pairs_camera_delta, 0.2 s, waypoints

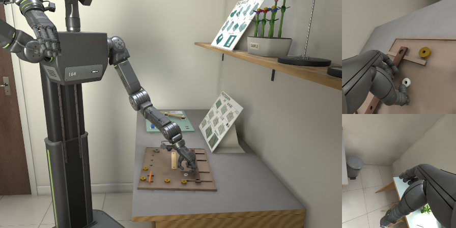R -360 -184 797, -3 95 30, 74 22 -63, 81, tips 13 -10 103, 18 89 104, 3 90 105, -11 90 102, -24 88 86. L 72 266 1250, -3 95 30, -86 -17 47, 17, tips 14 -19 91, 14 -60 91, 6 -37 62, -8 -34 55, -18 -32 50. Base. Camera 657, 3 -95 -30

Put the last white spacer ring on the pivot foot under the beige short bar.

R: position x=+0 y=+0 z=+0 rotation rx=+0.0 ry=+0.0 rz=+0.1 | L: position x=+0 y=+21 z=+8 grip=+1 thumb thumb_x=+0 thumb_y=+0 thumb_z=+0 index index_x=+0 index_y=+1 index_z=+0 middle middle_x=+0 middle_y=+0 middle_z=+0 ring ring_x=+0 ring_y=+0 ring_z=-1 little little_x=+1 little_y=+0 little_z=-1 | base forward=+0 left=+0 turn_left=+0.0
